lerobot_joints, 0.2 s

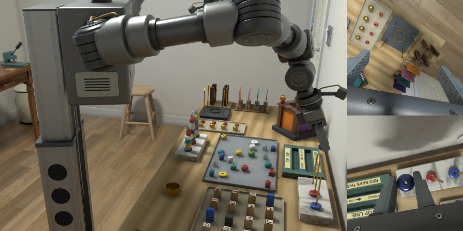R joints 106 25 -124 86 -60 -8 -9, 670 -276 158, 39 -14 -91, -34 -94 0, 27. L joints -32 136 39 116 -70 32 149, 447 380 333, 0 0 -100, 0 100 0, 110. Torso joints 748. Camera 200 -1146 592, 6 93 -36, 100 -6 0
{"right_j1.pos": 105.6, "right_j2.pos": 24.7, "right_j3.pos": -123.6, "right_j4.pos": 86.2, "right_j5.pos": -60.3, "right_j6.pos": -8.2, "right_j7.pos": -8.9, "right_grip.pos": 24, "left_j1.pos": -32.2, "left_j2.pos": 135.5, "left_j3.pos": 39.4, "left_j4.pos": 115.9, "left_j5.pos": -69.6, "left_j6.pos": 31.8, "left_j7.pos": 149.3, "left_grip.pos": 100, "t1.pos": 747.6}

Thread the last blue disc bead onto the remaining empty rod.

{"right_j1.pos": 104.8, "right_j2.pos": 24.8, "right_j3.pos": -123.4, "right_j4.pos": 88.3, "right_j5.pos": -60.5, "right_j6.pos": -9.9, "right_j7.pos": -7.0, "right_grip.pos": 20, "left_j1.pos": -32.3, "left_j2.pos": 135.6, "left_j3.pos": 39.4, "left_j4.pos": 115.8, "left_j5.pos": -69.6, "left_j6.pos": 31.8, "left_j7.pos": 149.3, "left_grip.pos": 100, "t1.pos": 747.6}
